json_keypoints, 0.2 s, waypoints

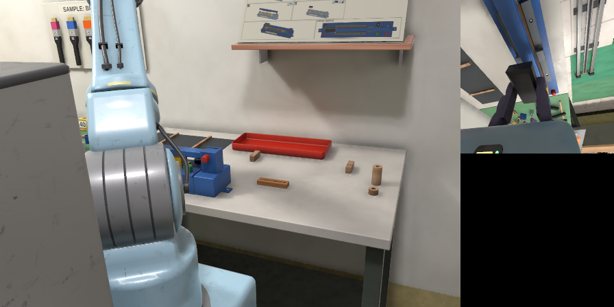R 535 378 164, 0 -1 -100, -100 8 0, 32. Base. Camera -285 -308 454, 84 42 -35, 43 -90 -5
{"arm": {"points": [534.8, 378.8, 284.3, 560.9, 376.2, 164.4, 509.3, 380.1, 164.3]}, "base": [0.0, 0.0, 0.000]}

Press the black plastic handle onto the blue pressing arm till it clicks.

{"arm": {"points": [533.4, 436.6, 277.3, 555.6, 435.2, 157.4, 511.9, 436.6, 157.3]}, "base": [0.0, -0.1, 0.000]}
